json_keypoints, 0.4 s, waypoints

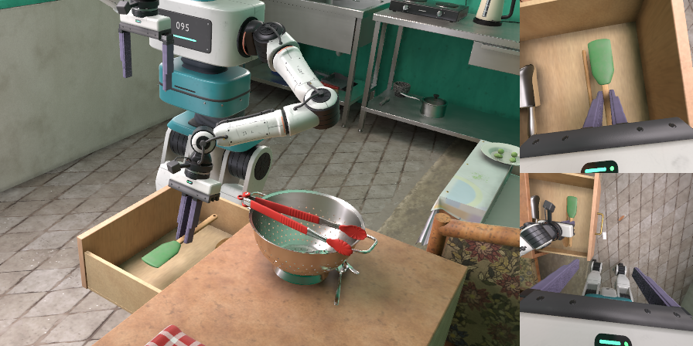R 367 64 1117, 0 0 -100, 0 -100 0, 128. L 475 283 775, 27 0 -96, -1 -100 0, 15. Camera 1371 1025 1597, -76 -45 -47, -54 84 7
{"right": {"points": [366.9, 63.9, 1237.4, 367.0, 138.1, 1117.5, 367.0, -9.9, 1117.2]}, "left": {"points": [442.9, 282.9, 890.5, 475.2, 265.0, 774.9, 475.4, 300.1, 774.9]}}

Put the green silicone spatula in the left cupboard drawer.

{"right": {"points": [366.9, 63.9, 1237.0, 366.9, 138.0, 1117.1, 367.0, -10.0, 1116.9]}, "left": {"points": [442.4, 283.8, 832.5, 475.5, 273.7, 717.1, 475.6, 293.7, 717.1]}}
